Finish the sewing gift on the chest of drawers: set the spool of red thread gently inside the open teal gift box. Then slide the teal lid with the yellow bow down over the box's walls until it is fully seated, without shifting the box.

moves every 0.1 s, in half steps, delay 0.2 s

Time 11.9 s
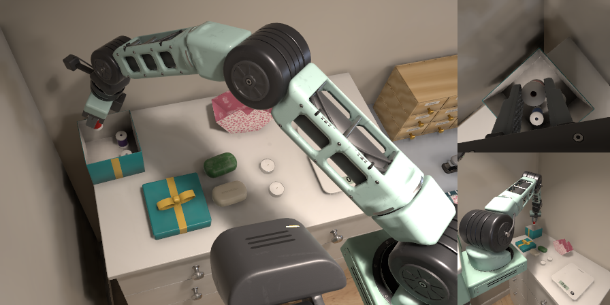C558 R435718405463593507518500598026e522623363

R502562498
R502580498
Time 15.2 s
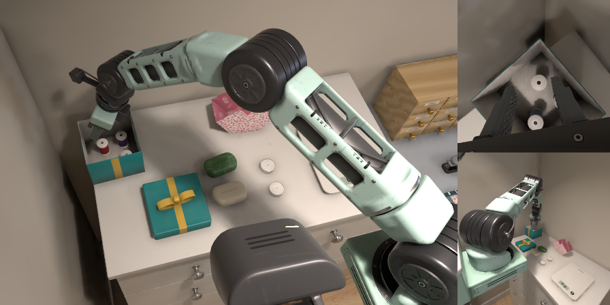C558 R437724404463593506515500599043e522625365

R601500420498462502500
R599504419500464502500
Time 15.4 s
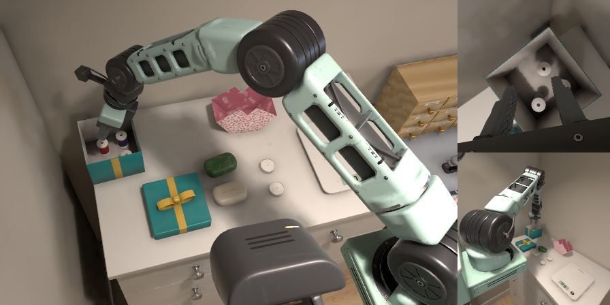C558 R444720399462592503507499600043e528616365

R601506420500462502500
R599510419500464502500e573472530
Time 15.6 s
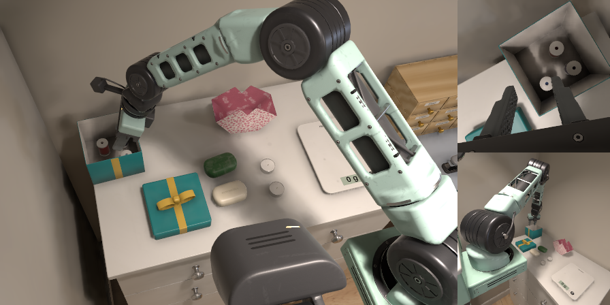C558 R453720391461592498495500600043e535609367

R599516423498464502500e569484531
R590534427498468502500e552500532
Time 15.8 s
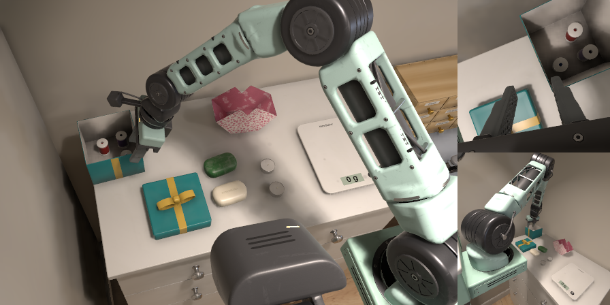C558 R463720384461592494483500598043e542605369

R577550439498474500500e530516529
R555556453500482500500e511526527
